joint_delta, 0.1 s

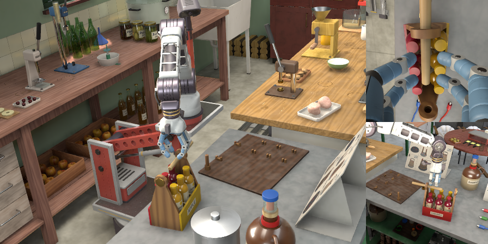R joints 61 35 76 0 69 -71, 600 -564 240, 0 0 -100, 99 16 0, 28, tips 19 -22 146, 18 22 146, -18 22 146, -18 -22 147. Torso joints 385. Base. Camera 1475 -1805 1110, -50 75 -44, 85 52 -8

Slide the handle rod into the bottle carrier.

R502505518503478510498t500502500i500499500m500499500r500502500 B500500500
